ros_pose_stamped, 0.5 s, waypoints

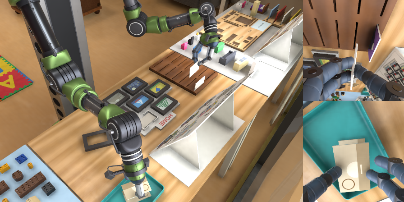R 671 -342 69, 0 1 -100, -88 47 1, 41, tips 0 -26 145, 12 39 146, -12 26 149. L 521 307 123, -3 -57 -82, 100 -5 0, 0, tips 0 6 144, 12 -6 146, -12 -7 146. Base. Camera 924 -625 839, -41 57 -71, 79 61 4
right_pose: {position: {x: 0.6710, y: -0.3416, z: 0.0691}, orientation: {x: -0.514, y: 0.858, z: 0.004, w: 0.001}}
right_gripper: {position: 0.0415}
right_thumb: {thumb_x: 0.0000, thumb_y: -0.0258, thumb_z: 0.1451}
right_index: {index_x: 0.0115, index_y: 0.0394, index_z: 0.1465}
right_middle: {middle_x: -0.0115, middle_y: 0.0261, middle_z: 0.1486}
left_pose: {position: {x: 0.5214, y: 0.3069, z: 0.1231}, orientation: {x: 0.690, y: 0.660, z: -0.217, w: 0.203}}
left_gripper: {position: 0.0000}
left_thumb: {thumb_x: 0.0000, thumb_y: 0.0063, thumb_z: 0.1442}
left_index: {index_x: 0.0115, index_y: -0.0064, index_z: 0.1457}
left_middle: {middle_x: -0.0115, middle_y: -0.0069, middle_z: 0.1458}
base: {forward: 0.0000, left: 0.0000, turn_left: 0.000}

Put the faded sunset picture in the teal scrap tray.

right_pose: {position: {x: 0.6720, y: -0.3420, z: 0.0319}, orientation: {x: -0.514, y: 0.858, z: 0.023, w: -0.013}}
right_gripper: {position: 0.0271}
right_thumb: {thumb_x: 0.0000, thumb_y: -0.0107, thumb_z: 0.1401}
right_index: {index_x: 0.0115, index_y: 0.0398, index_z: 0.1464}
right_middle: {middle_x: -0.0115, middle_y: 0.0000, middle_z: 0.1395}
left_pose: {position: {x: 0.5214, y: 0.3067, z: 0.1230}, orientation: {x: 0.692, y: 0.656, z: -0.220, w: 0.205}}
left_thumb: {thumb_x: 0.0000, thumb_y: -0.0239, thumb_z: 0.1242}
left_index: {index_x: 0.0115, index_y: 0.0233, index_z: 0.1258}
left_middle: {middle_x: -0.0115, middle_y: 0.0249, middle_z: 0.1248}
base: {forward: -0.0003, left: -0.0003, turn_left: 0.000}
